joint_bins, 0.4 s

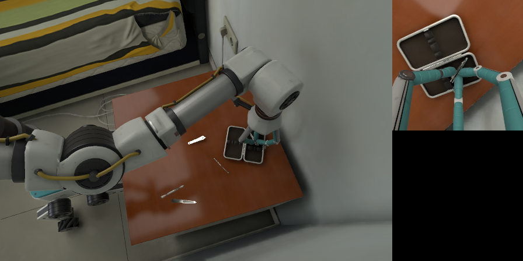R joints 60 12 -37 49 35 -92 10, 744 -238 16, 0 0 -100, 99 14 0, 4, tips 0 -10 199, 6 5 199, -6 5 198. Torso joints 252. Base. Camera 557 -441 702, 3 40 -92, 95 -30 -10

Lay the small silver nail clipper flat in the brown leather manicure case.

128 128 128 128 128 128 128 15 128 123 129 132 131 129 125 131 129 128 128 128 128
